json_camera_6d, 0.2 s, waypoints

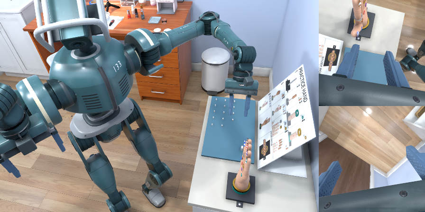R -309 137 686, 10 71 70, 80 -47 36, 110. L 289 23 977, -2 96 29, -96 -10 25, 42. Base. Camera 1036, -10 -71 -70
{"right": {"position": [-0.309, 0.137, 0.686], "rotation": [-0.587, -0.527, 0.615, 0.803, -0.475, 0.360], "gripper": 0.110}, "left": {"position": [0.289, 0.023, 0.977], "rotation": [-0.272, 0.269, -0.924, -0.962, -0.099, 0.254], "gripper": 0.042}, "base": [0.000, 0.000, 0.000]}

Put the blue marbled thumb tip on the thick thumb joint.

{"right": {"position": [-0.309, 0.137, 0.686], "rotation": [-0.587, -0.527, 0.615, 0.803, -0.474, 0.360], "gripper": 0.110}, "left": {"position": [0.287, 0.021, 0.977], "rotation": [-0.271, 0.270, -0.924, -0.962, -0.104, 0.252], "gripper": 0.042}, "base": [0.000, 0.000, 0.000]}
